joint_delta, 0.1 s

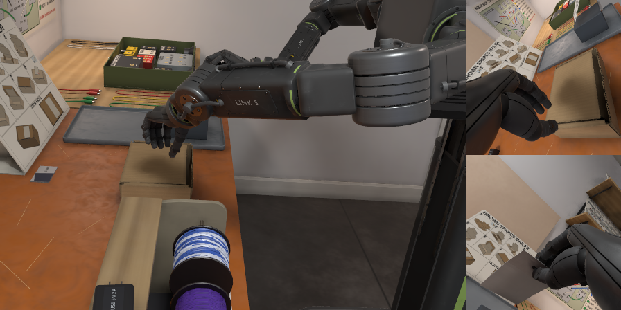R joints 57 78 -99 127 -54 -65 123, 502 -289 186, 85 0 -53, 53 0 85, 0, tips 12 34 104, 20 43 105, 5 44 105, -9 35 48, -18 35 43. L joints 91 49 -107 93 115 -28 -33, 570 129 161, 10 -18 -98, -50 84 -21, 17, tips 12 -24 105, 18 -54 105, 3 -54 105, -10 -55 102, -23 -57 92. Torso joints 700. Base. Camera 531 1014 563, -8 -90 -42, -99 5 9

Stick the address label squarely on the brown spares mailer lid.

R529406480496549444433500t501506498i499495499m500497498r500500500l500500500 L501501500501500500500500t500500500i500500500m500500500l500499500 B500500500
